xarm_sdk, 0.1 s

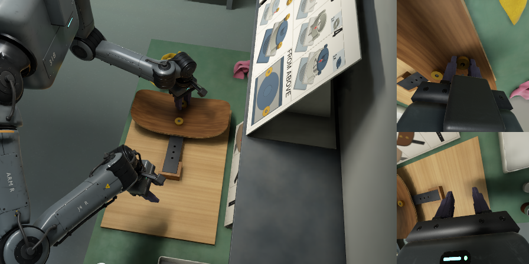R 355 -186 187, 40 11 -91, -6 -99 -14, 44. L 365 241 88, 0 1 -100, 65 76 0, 30. Base. Camera 516 -752 1349, -5 57 -82, 99 15 5
right.set_servo_cartesian([354.6, -186.4, 186.6, -171.3, -22.7, -6.6])
right.set_gripper_position(394)
left.set_servo_cartesian([365.3, 240.6, 87.9, 179.8, -0.3, 139.7])
left.set_gripper_position(275)
base.move(0.0, 0.0, 0.0)

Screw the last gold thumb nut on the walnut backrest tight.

right.set_servo_cartesian([354.9, -186.6, 186.7, -171.3, -22.6, -6.6])
left.set_servo_cartesian([364.3, 240.8, 87.9, 179.8, -0.3, 110.2])
left.set_gripper_position(4)
